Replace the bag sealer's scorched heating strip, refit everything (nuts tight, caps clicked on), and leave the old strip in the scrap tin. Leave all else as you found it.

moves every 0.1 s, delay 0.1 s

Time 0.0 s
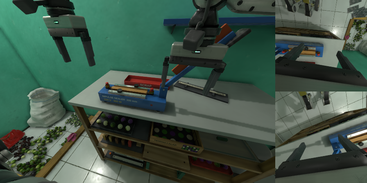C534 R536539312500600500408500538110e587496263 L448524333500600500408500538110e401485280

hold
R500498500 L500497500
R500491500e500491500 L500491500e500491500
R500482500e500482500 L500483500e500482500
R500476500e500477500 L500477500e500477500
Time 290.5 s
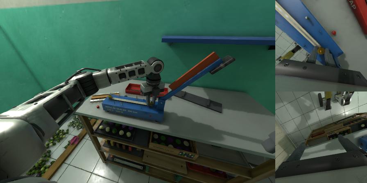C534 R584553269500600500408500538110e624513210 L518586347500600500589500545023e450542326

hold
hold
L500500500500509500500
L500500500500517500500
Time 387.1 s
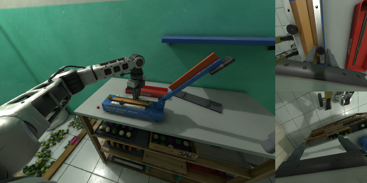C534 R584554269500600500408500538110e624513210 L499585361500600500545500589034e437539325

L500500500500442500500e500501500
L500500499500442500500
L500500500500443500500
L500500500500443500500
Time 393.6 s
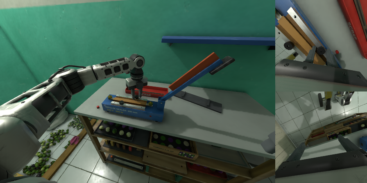C534 R584553269500600500408500538110e624513210 L499585361499600500584501554034e437539325

L500500500500443500500
L500500500500442500500e500501500
L500500500500442500500
L500500500500443500500
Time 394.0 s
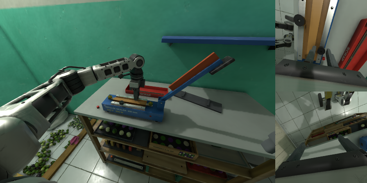C534 R584553269500600500408500538110e624513210 L499585361500600500515500599034e437540325

L500500500500443500500e500501500
L500500500500443500500
L500500500500443500500
L500500500500443500500
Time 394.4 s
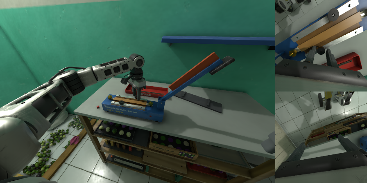C534 R584553269500600500408500538110e624513210 L499585361500600500436500577034e437540325

L500500500500442500500e500500500
L500500500500442500500
L500500500500443500500
L500500500500443500500
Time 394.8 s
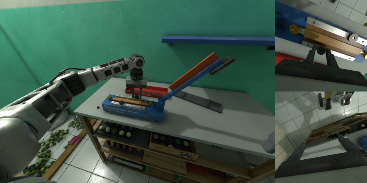C534 R584553269500600500408500538110e624513210 L499585361500600500400500503034e437541325

L500500500500443500500e500501500
L500500500500443500500
L500500500500442500500
L500500500500442500500
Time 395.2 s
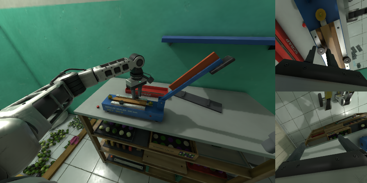C534 R584553269500600500408500538110e624513210 L499585361500600500431500427034e438542325

L500500500500443500500
L500500500500447500500e501501500
L500501500500466500500
L500500500501487500466
